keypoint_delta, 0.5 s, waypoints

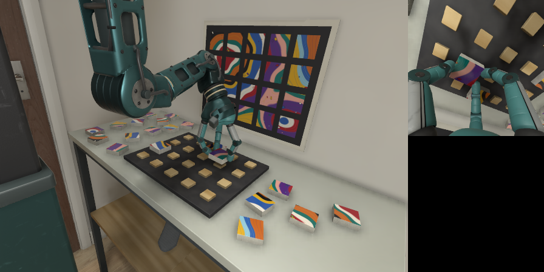R 51 297 568, 0 100 0, -75 0 66, 44, tips 0 -53 152, 16 9 152, -16 9 152. Base. Camera 1194, 2 41 91, 100 -6 0

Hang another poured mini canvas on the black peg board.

R500516501488501510511501490t500509499i496498498m504498499
